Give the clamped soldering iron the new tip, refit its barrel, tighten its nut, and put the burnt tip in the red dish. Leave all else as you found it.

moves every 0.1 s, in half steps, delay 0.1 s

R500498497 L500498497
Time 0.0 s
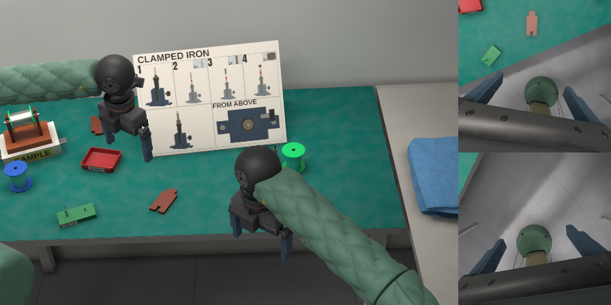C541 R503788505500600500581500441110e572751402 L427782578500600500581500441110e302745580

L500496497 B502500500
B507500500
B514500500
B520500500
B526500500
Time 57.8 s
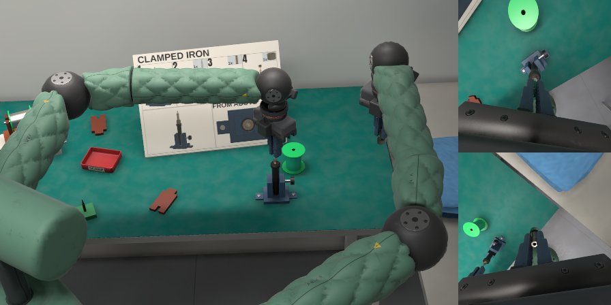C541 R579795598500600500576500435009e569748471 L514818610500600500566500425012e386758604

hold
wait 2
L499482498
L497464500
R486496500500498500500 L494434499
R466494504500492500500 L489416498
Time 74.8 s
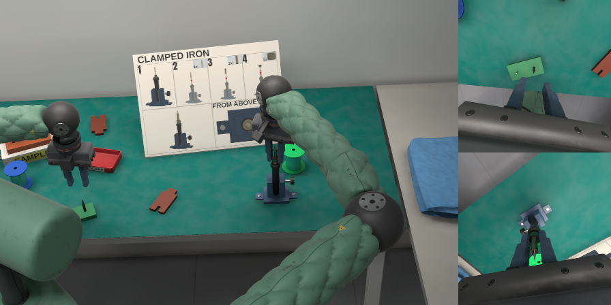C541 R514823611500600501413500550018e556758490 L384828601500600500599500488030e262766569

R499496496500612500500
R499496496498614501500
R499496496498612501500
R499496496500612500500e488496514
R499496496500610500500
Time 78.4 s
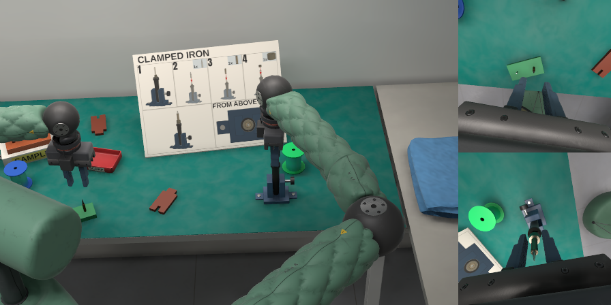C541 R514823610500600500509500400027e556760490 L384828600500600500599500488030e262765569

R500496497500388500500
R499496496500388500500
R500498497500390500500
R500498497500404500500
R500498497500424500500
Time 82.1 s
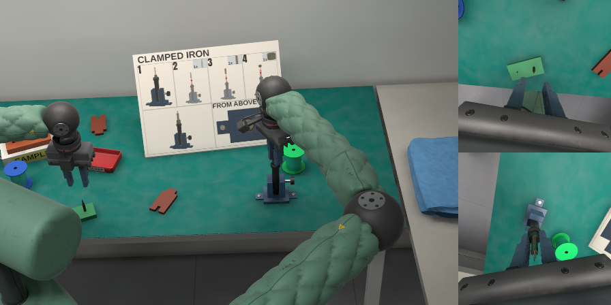C541 R514823611500600500465500594018e555757490 L384828600500600500599500488030e262765569

R499498496500612500500e488498514
R499498496500594500500
R500498497500578500510
R500498497500546500509
R500498497500518500500
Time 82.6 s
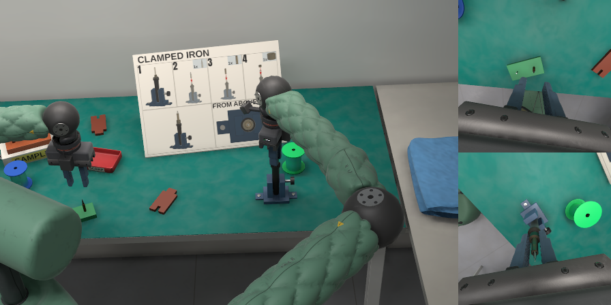C541 R514823610500600500546500589020e555755490 L384828600500600500599500488030e262765569

R500496497
hold
hold
hold
R499496496500462500500
R500496497500424500500
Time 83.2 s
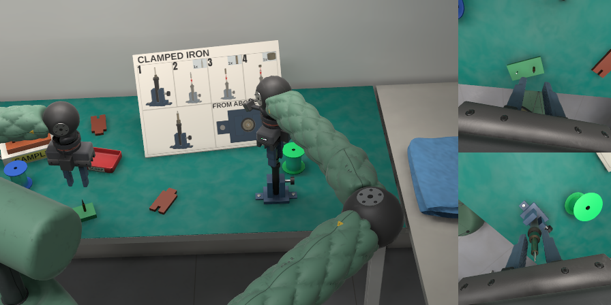C541 R514823610500600500548500588027e555755490 L384828600500600500599500488030e262765569

R500498497500398500500
R500498497500392500500
R499498496500388500500
R500496497500388500500
R500496497500386500500
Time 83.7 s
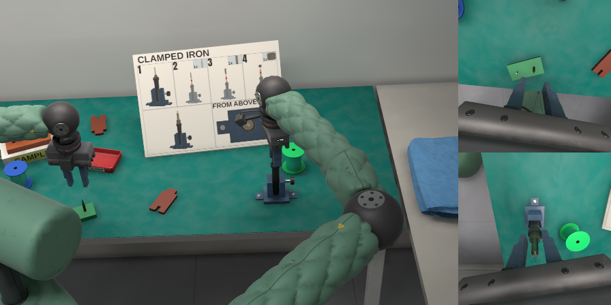C541 R514823610500600500459500591027e555757490 L384828601500600500599500488030e262765569

R499498498500388500500
R499498496500388500500
R500498497500386500500
R500496497500388500500e489510512
R500496497500386500500
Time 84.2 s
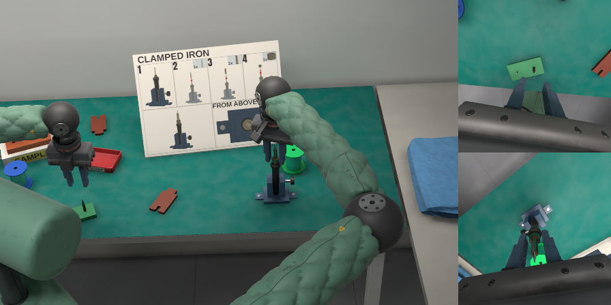C541 R514823610500600500401500514027e555759490 L384828600500600500599500488030e262765569

R500494497500388500500
R500496497500388500500
R500496497501390502500
R500498497500388500500
R500498497500390500500
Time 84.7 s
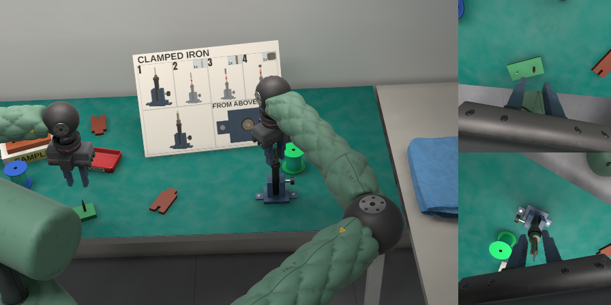C541 R514823610500600500434500425027e556760490 L384828600500600500599500488030e262765569

R498498497500386500500
R500498497500388500500e489508512
R500498497500386500500
R500496497500388500500
R499498496500386500500
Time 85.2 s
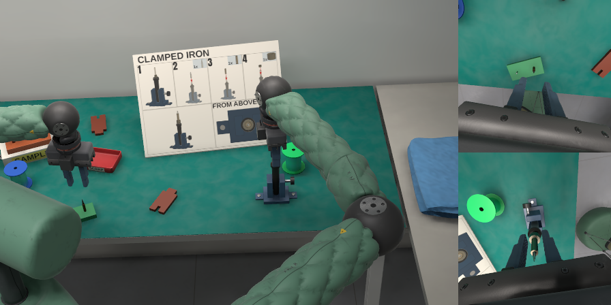C541 R514823610500600500528500404027e556761490 L384828600500600500599500488030e262764569

R500496497500386500500
R500496497500388500500
R500496497500402500500
R500496497500422500500
R500496497500454500500
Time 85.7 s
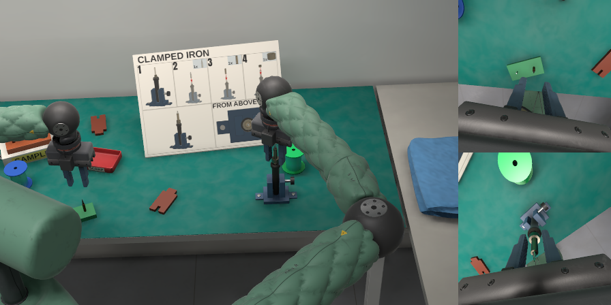C541 R514823610500600500594500466027e556762490 L384828600500600500599500488030e262764569

hold
R499496496500498500500
R500496497500500500473
hold
hold
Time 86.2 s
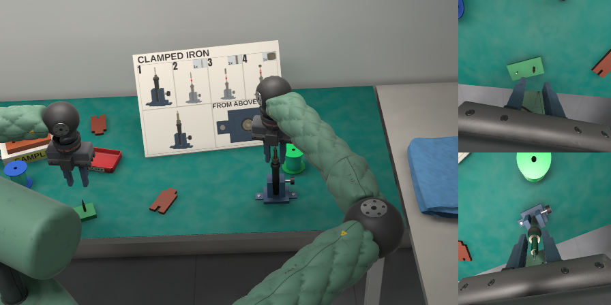C541 R514823610500600500598500478026e556762490 L384828600500600500599500488030e262764569

hold
hold
hold
R500498497500538500500
R500498497500578500500
R500498497500604500500e488498514
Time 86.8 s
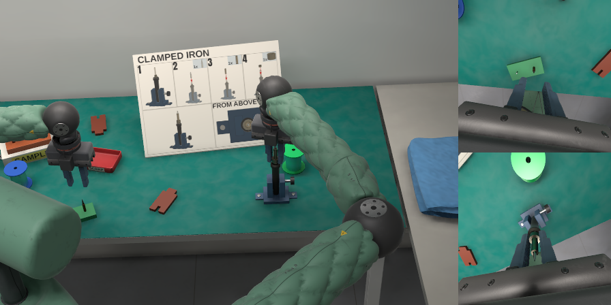C541 R514823610500600500589500454018e556762490 L384828600500600500599500488030e262764569

R500498497500610500500
R500498497500614500500
R500498497500612500500
R500498497500616500500
R500498497500616500500
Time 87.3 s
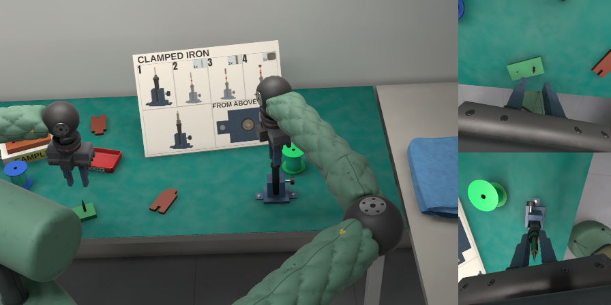C541 R514823610500600500510500401018e556761490 L384828600500600500599500488030e262765569

R499498496500616500500
R499498496500616500500
R499498496500614500500
R500498497500616500500
R500498497500614500500
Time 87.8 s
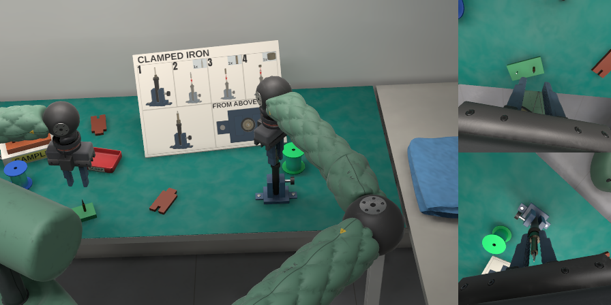C541 R514823610500600500421500439018e556760490 L384828600500600500599500488030e262765569

R500498497500616500500
R500498497500614500500e488496514
R499498496500616500500
R499498496500614500500
R499498496500612500500
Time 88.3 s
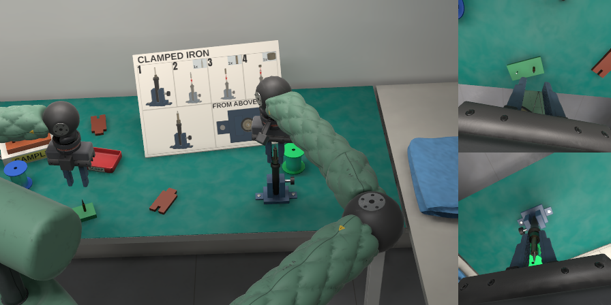C541 R514823610500600500407500536018e555758490 L384828601500600500599500488030e262765569

R499498496500614500500
R499498496500612500500
R500498497500602500500
R500498497501592502500
R500498497501584502500
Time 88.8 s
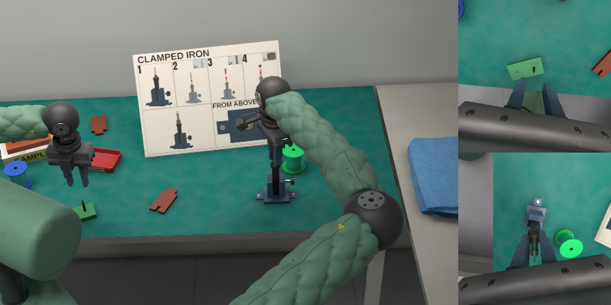C541 R514824610500600500473500596018e555757490 L384828600500600500599500488030e262765569

R500498497500582500500
R500498497500584500500
R499498496500580500500e488496514
R500496497500560500500
R500496497500536500500
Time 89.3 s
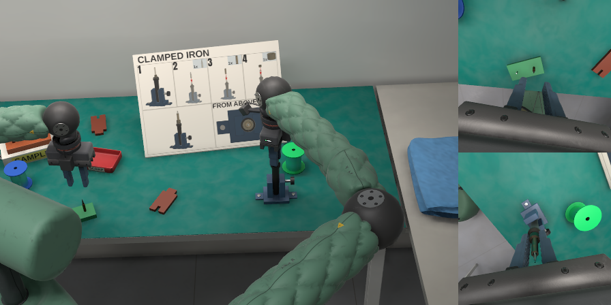C541 R514824611500600500539500592018e555755490 L384828600500600500599500488030e262765569

R502496496500520500500
R502496496500512500500
hold
hold
R499496496500502500516
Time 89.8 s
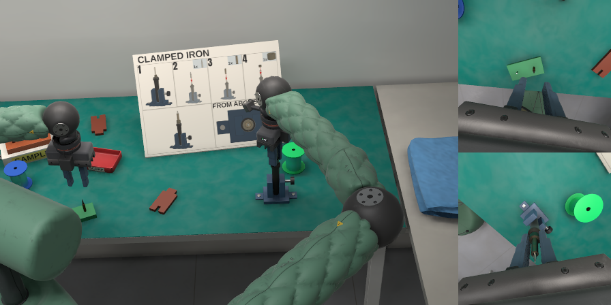C541 R514824611500600500548500588018e555755490 L384828600500600500599500488030e262765569

hold
hold
hold
R500494497 L500500497
R500478497 L500518497
R500454497 L499540496
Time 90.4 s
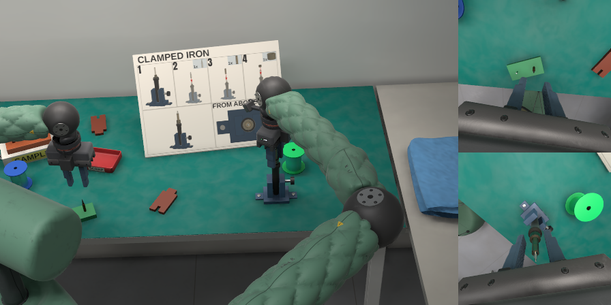C541 R514823610500600500549500587034e555755490 L384828600500600500599500488030e262765569

R500422497 L498562497
R501400494 L498572497500500500494
R509388474 L498570497
R522394448 L499556496
R538430412 L502538496
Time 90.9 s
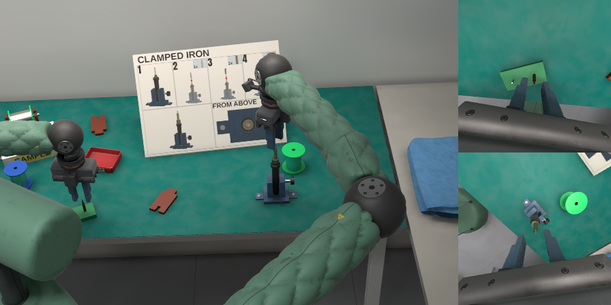C541 R515802608500600500549500587034e558743485 L384845600500600500599500488024e263768570

R547466389 L502526496
R549490385 L503512498
R542494400
R529496426
R518498449 L497498500
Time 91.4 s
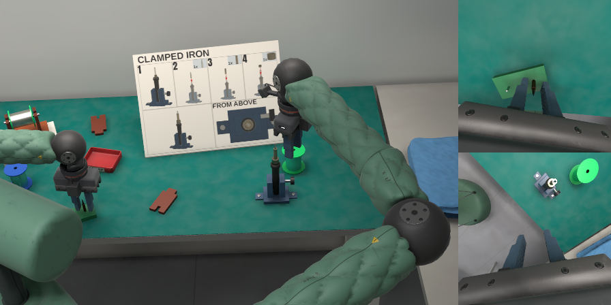C541 R526795583500600501549499587034e572741463 L384850600500600500599500488024e264769571

R507498475
R503498490
hold
hold
L500496497500500500476
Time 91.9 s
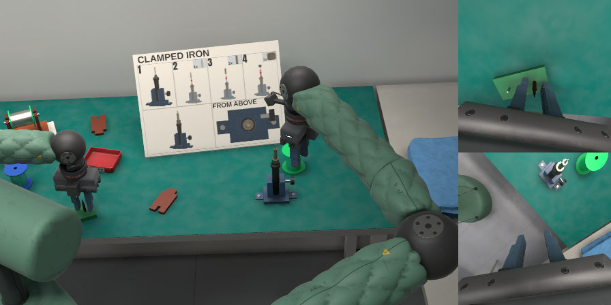C541 R527795578500600500549500587034e574741460 L384851600500600500599500488024e264769571

hold
hold
hold
L500494497
L500484497
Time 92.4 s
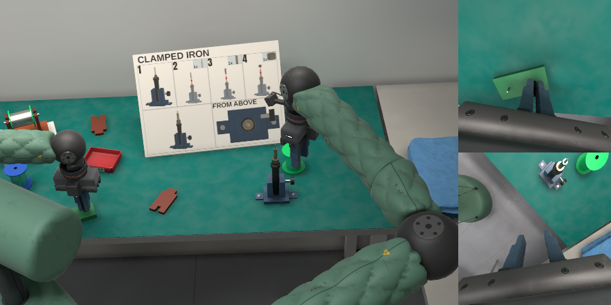C541 R527795578500600500549500587034e574741460 L384850600500600500599500488006e264769571

L500470497
L500458497e505488507
L500448500502500499500
L500430514504500499500
L499420533510500500500
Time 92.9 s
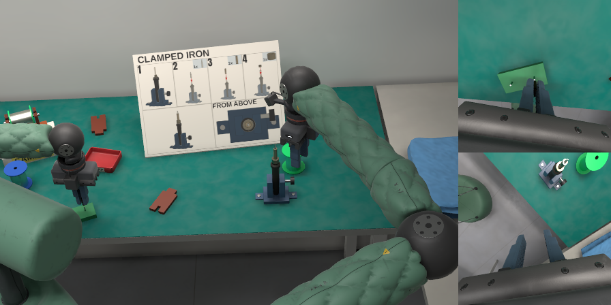C541 R527795578500600500549500587034e574741460 L384841601500600501599500488006e262766570

L500432573522502497500
L501454612535504495500
L502478635543504494500
L502492635544502493500
L504504620540502494500
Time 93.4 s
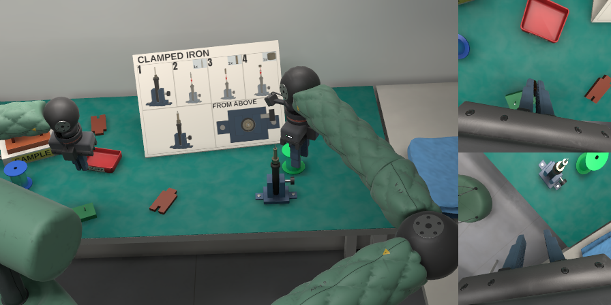C541 R527795578500600500549500587034e574741460 L384830625504597525599500485006e263766570

L504510603535504495500
L504512575527502496500
L503510549519502496500e516500516
L503506522
L502500506
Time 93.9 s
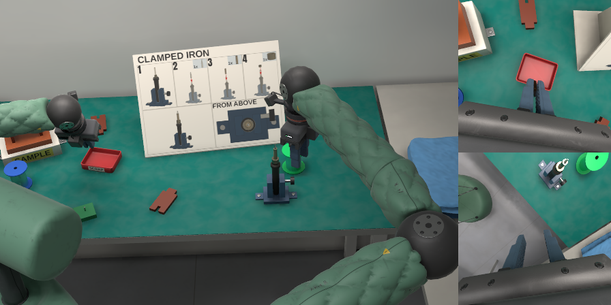C541 R527795578500600500549500587034e574741460 L385833647508588546599500484006e265766572

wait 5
L499496498
hold
hold
hold
L504510502
L506526508
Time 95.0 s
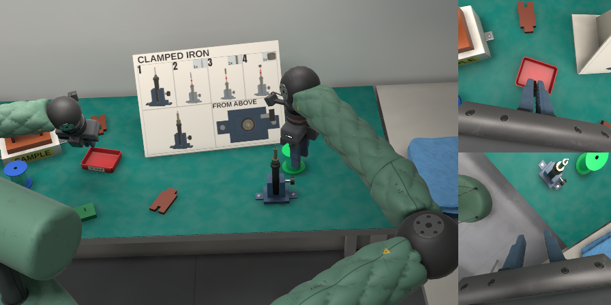C541 R527795578500600500549500587034e574741460 L385833647508588547599500483006e265766572

L512546516503500500500
L513554522
L514558527
L511548526
L507536520
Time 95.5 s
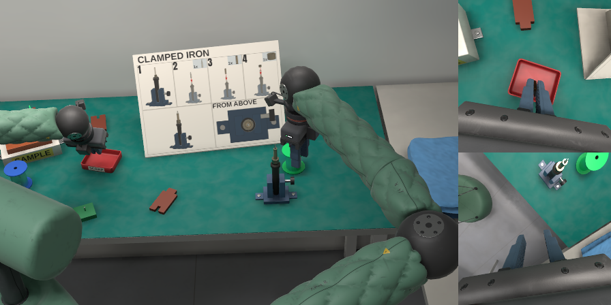C541 R527795578500600500549500587034e574741460 L387847653508588547599500483006e271769577

L504522512500500500500
L502514506
L500510500
hold
L499500498
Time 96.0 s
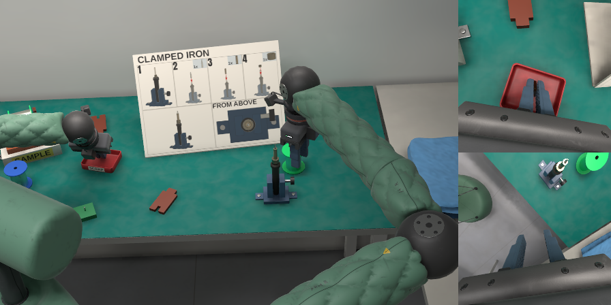C541 R527795578500600500549500587034e574741460 L388853656508588547599500483006e272771578

hold
hold
L500496497500500500518
hold
hold
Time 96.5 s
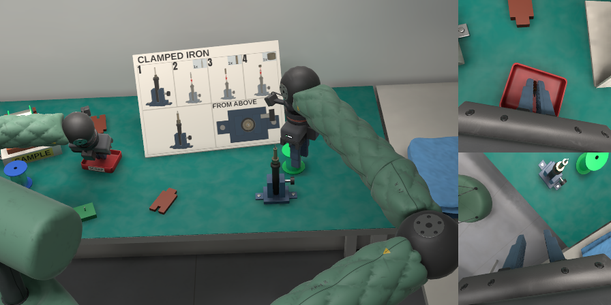C541 R527795578500600500549500587034e574741460 L388853656508588547599500483024e273771578

hold
L500492497
L500476493
L500454486e502488503
L497422478491500501500
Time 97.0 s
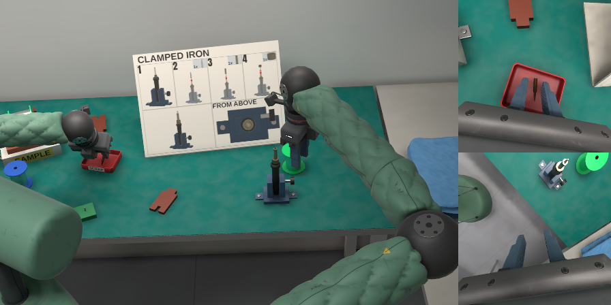C541 R527795578500600500549500587034e574741460 L388849655508588547599500483024e271769578

L495396469482500503500
L496388466473500504500
L496394466470500506500
L496418473475500506500
L499444481481500504500
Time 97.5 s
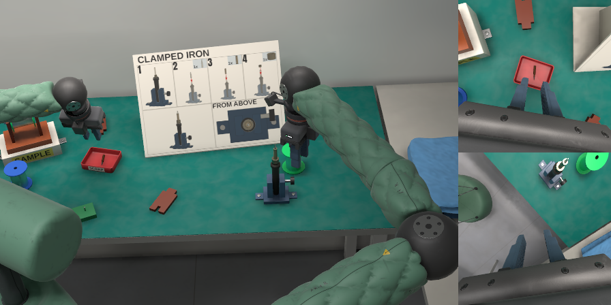C541 R527795578500600500549500587034e574741460 L387825648505596529599500483024e270764576

L500472490
L501486494
hold
hold
hold
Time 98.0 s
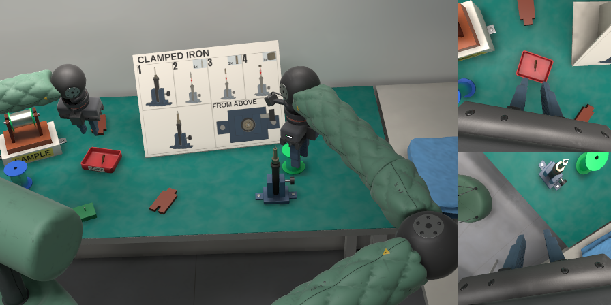C541 R527795578500600500549500587034e574741460 L387822647504597525599500483024e270764577

hold
hold
hold
hold
hold
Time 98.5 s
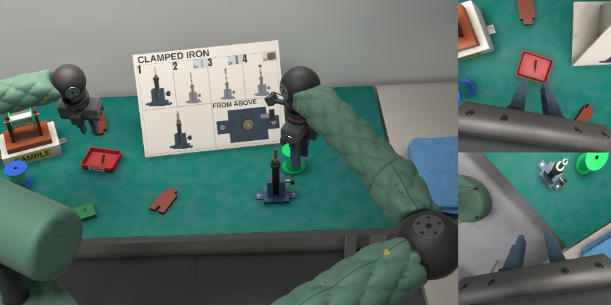C541 R527795578500600500549500587034e574741460 L387822647504597525599500483024e271764577

done
